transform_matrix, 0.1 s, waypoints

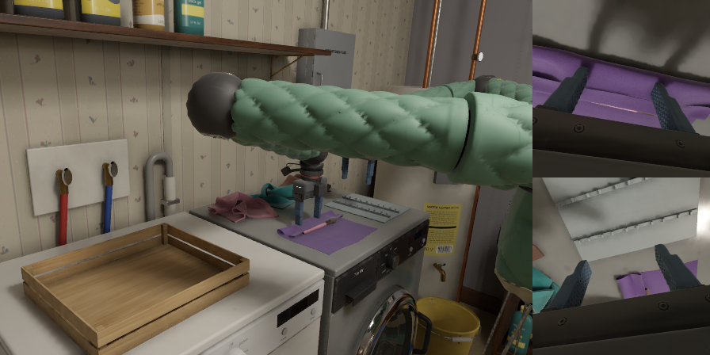R 668 -226 113, 0 1 -100, -100 3 0, 80. L 690 8 26, 0 0 -100, -2 -100 0, 80. Base. Camera 35 944 449, 64 -72 -26, -74 -67 4
right matrix: -0.028 -1.000 0.004 0.668 -1.000 0.028 0.008 -0.226 -0.008 -0.004 -1.000 0.113; gripper: 0.080
left matrix: 1.000 -0.024 0.001 0.690 -0.024 -1.000 0.004 0.008 0.001 -0.004 -1.000 0.026; gripper: 0.080
base: 0.000 0.000 0.000

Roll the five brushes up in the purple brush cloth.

right matrix: -0.028 -1.000 0.004 0.668 -1.000 0.028 0.008 -0.227 -0.008 -0.004 -1.000 0.112
left matrix: 1.000 -0.029 0.002 0.679 -0.029 -1.000 0.004 0.008 0.002 -0.005 -1.000 0.026
